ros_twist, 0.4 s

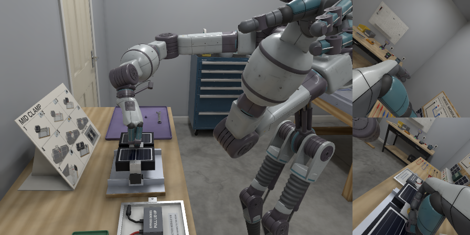R 739 5 133, -1 -1 -100, 15 99 -1, 0, tips 24 43 132, 27 72 135, 9 54 89. L 636 525 580, 97 7 -24, 7 -100 -1, 119, tips 21 14 152, 30 -130 154, 6 -130 154. Base. Camera 941 859 612, -36 -85 -39, -93 38 3

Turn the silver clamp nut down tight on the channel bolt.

right_twist: {linear: {x: -0.001, y: -0.003, z: 0.001}, angular: {x: -0.01, y: 0.00, z: -1.06}}
right_gripper: {position: 0.000}
right_thumb: {thumb_x: 0.001, thumb_y: 0.006, thumb_z: 0.000}
right_index: {index_x: 0.002, index_y: -0.007, index_z: -0.003}
right_middle: {middle_x: 0.000, middle_y: 0.000, middle_z: -0.013}
left_twist: {linear: {x: 0.000, y: 0.000, z: 0.000}, angular: {x: 0.00, y: 0.00, z: 0.00}}
left_gripper: {position: 0.119}
left_thumb: {thumb_x: 0.000, thumb_y: 0.000, thumb_z: 0.000}
left_index: {index_x: 0.000, index_y: 0.000, index_z: 0.000}
left_middle: {middle_x: 0.000, middle_y: 0.000, middle_z: 0.000}
cmd_vel: {linear: {x: 0.000, y: 0.000}, angular: {z: 0.000}}
